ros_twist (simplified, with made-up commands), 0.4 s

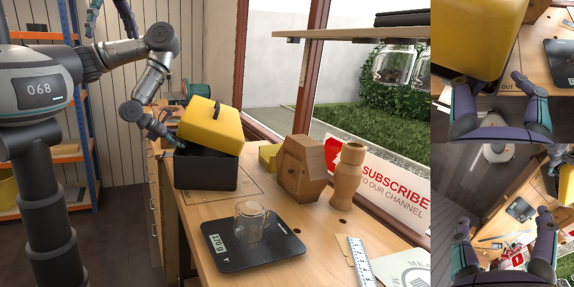R 325 23 467, 0 0 -100, 0 100 0, 83, tips 0 -50 96, 8 49 97, -8 49 97. L 295 269 165, 59 53 -61, 67 -74 1, 24, tips 0 17 96, 8 -20 96, -8 -16 97. Camera 722 -346 462, -42 83 -37, 89 46 3

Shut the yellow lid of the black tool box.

right_twist: {linear: {x: 0.000, y: 0.000, z: 0.000}, angular: {x: 0.00, y: 0.00, z: 0.00}}
right_gripper: {position: 0.083}
right_thumb: {thumb_x: 0.000, thumb_y: 0.000, thumb_z: 0.000}
right_index: {index_x: 0.000, index_y: 0.000, index_z: 0.000}
right_middle: {middle_x: 0.000, middle_y: 0.000, middle_z: 0.000}
left_twist: {linear: {x: -0.038, y: -0.020, z: -0.048}, angular: {x: -0.18, y: 0.20, z: 0.23}}
left_gripper: {position: 0.024}
left_thumb: {thumb_x: 0.000, thumb_y: 0.000, thumb_z: 0.000}
left_index: {index_x: 0.000, index_y: 0.007, index_z: 0.003}
left_middle: {middle_x: 0.000, middle_y: 0.000, middle_z: 0.000}
